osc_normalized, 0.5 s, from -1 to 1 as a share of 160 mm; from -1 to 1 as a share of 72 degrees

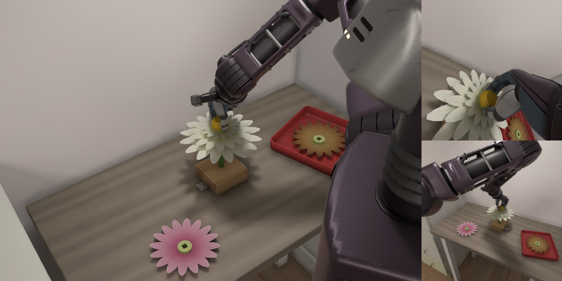R 411 -454 169, 1 0 -100, 56 -83 0, 26, tips 7 20 104, 21 58 105, 5 59 105, -9 36 47, -18 35 43. Base. Camera 101 328 819, 30 -71 -64, -93 -36 -4

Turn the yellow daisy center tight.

[0.002, 0.000, 0.028, 0.000, 0.000, 0.000, 0.04, -0.111, -0.229, 0.070, 0.031, 0.146, 0.033, 0.010, 0.151, 0.045, 0.001, -0.001, 0.009, 0.000, 0.000, 0.000, 0.000, 0.000, 0.000]
